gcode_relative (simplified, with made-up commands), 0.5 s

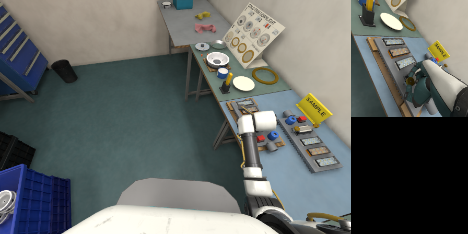R 474 -375 61, 2 0 -100, 74 -68 1, 8, tips 15 30 106, 20 63 108, 7 45 63, -10 43 56, -22 42 51. Base. Camera 63 0 709, 57 4 -82, 7 -100 0

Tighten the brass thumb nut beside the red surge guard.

G91 G1 X0.6 Y-0.3 Z-0.7 A-0.1 B0.2 C-12.1 S0.0
